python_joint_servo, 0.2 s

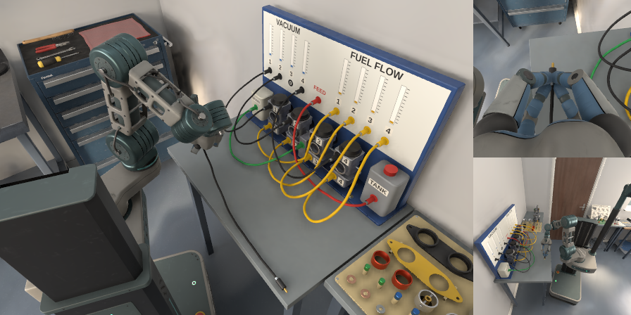R joints 53 81 6 131 -66 66 47, 205 -324 141, 65 15 -75, -37 -79 -49, 8, tips 0 -10 158, 10 0 159, 0 17 158, -15 0 158. Torso joints 549. Base. Camera -591 -283 800, 70 -14 -70, -26 -96 -7
arm.servo_j([0.920, 1.406, 0.100, 2.288, -1.150, 1.159, 0.822])
arm.gripper.move(0.008)
arm.move_thumb(0.000, -0.010, 0.158)
arm.move_index(0.010, 0.000, 0.159)
arm.move_middle(0.000, 0.017, 0.158)
arm.move_ring(-0.015, 0.000, 0.158)
torso.move(0.549)
base.move(0.000, 0.000, 0.000)

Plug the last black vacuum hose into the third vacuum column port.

arm.servo_j([0.981, 1.293, 0.067, 2.145, -1.317, 1.101, 1.209])
arm.gripper.move(0.000)
arm.move_thumb(0.000, -0.001, 0.154)
arm.move_index(-0.005, 0.000, 0.151)
arm.move_middle(0.000, 0.006, 0.153)
arm.move_ring(-0.006, 0.000, 0.153)
